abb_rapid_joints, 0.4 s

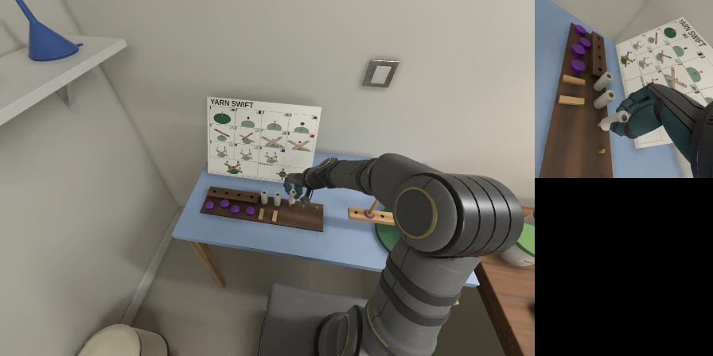R joints 11 19 25 119 47 20 -81, 461 159 85, 0 0 -100, 65 76 0, 17, tips 13 23 104, 18 52 105, 4 53 105. Torso joints 514. Base. Camera 16 172 682, 64 11 -76, 17 -99 0
MoveAbsJ [11.0,18.8,24.5,119.2,47.3,20.1,-80.7], vmax, fine, tool0;
g_MoveTo 16.8;
Set_thumb [13.0,23.4,104.4];
Set_index [17.8,52.3,105.1];
Set_middle [3.7,53.3,105.5];
Set_torso [514.0];
Set_base [0.0,0.0,0.0];

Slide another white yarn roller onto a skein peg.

MoveAbsJ [16.6,3.2,18.2,121.5,44.0,35.8,-76.7], vmax, fine, tool0;
g_MoveTo 1.5;
Set_thumb [13.0,31.5,102.4];
Set_index [17.4,48.1,103.4];
Set_middle [3.1,50.1,103.7];
Set_base [0.2,0.0,0.0];
